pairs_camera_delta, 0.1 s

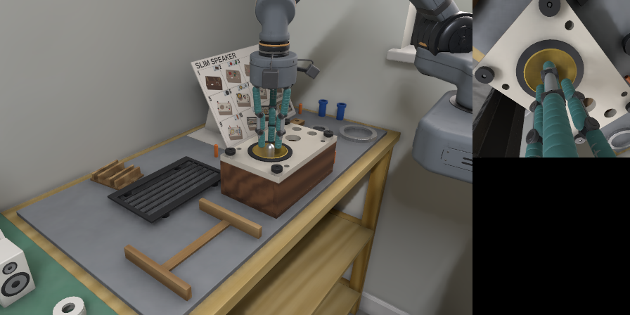R 80 -41 885, 1 88 47, -77 -30 57, 28. Base. Camera 524, 0 -89 -47

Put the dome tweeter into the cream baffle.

position x=-5 y=-28 z=+8 rotation rx=+0.0 ry=+4.4 rz=+2.3 grip=-1
